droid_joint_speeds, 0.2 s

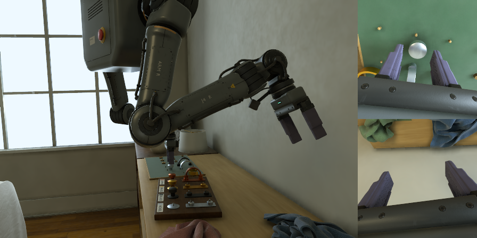R joints -24 5 30 139 -1 -99 0, 285 -480 327, 21 -39 -90, 42 86 -27, 94. L joints 9 8 23 69 -22 -80 -27, 448 422 64, 0 0 -100, 42 91 0, 50. Torso joints 604. Base. Camera -396 -874 448, 57 81 -9, 82 -58 -3

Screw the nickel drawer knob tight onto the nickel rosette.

[0.00, 0.00, 0.00, 0.00, 0.00, 0.00, 0.00, 0.00, 0.04, 0.06, -0.09, -0.23, 0.06, 0.19, 0.00, 0.47, 0.000, 0.000, 0.000, 0.00]
